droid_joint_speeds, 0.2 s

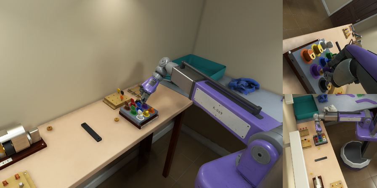R joints -4 90 140 42 -97 -127, 641 174 93, 25 23 -94, -61 79 3, 0, tips 14 41 122, 23 58 122, 5 55 123, -8 28 65, -17 31 57. Torso joints 644. Base. Camera -134 577 684, 76 -37 -54, -39 -92 8

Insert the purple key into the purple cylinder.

[0.00, -0.04, 0.001, 0.00, 0.03, -0.02, 1.00, 0.000, 0.000, 0.000, 0.000, 0.000, 0.000, 0.000, 0.000, 0.000, 0.000, 0.000, 0.000, 0.000, 0.000, 0.000, 0.000, 0.000, 0.000, 0.00]
